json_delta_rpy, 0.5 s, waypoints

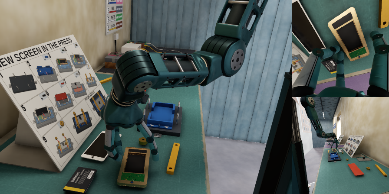R 394 237 44, 0 -1 -100, -59 81 0, 54, tips 0 -11 153, 74 43 152, -9 5 153. Base. Camera 264 747 408, 14 -92 -37, -98 -17 5

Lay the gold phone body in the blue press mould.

{"arm": {"position": {"x": 1.1, "y": -1.7, "z": -21.2}, "rotation": {"roll": 0.5, "pitch": -0.2, "yaw": -0.5}, "thumb": {"thumb_x": 0.0, "thumb_y": 0.1, "thumb_z": 0.0}, "index": {"index_x": -0.1, "index_y": 0.0, "index_z": 0.1}, "middle": {"middle_x": 0.1, "middle_y": -0.1, "middle_z": 0.0}}, "base": {"forward": -0.1, "left": 0.0, "turn_left": 0.0}}
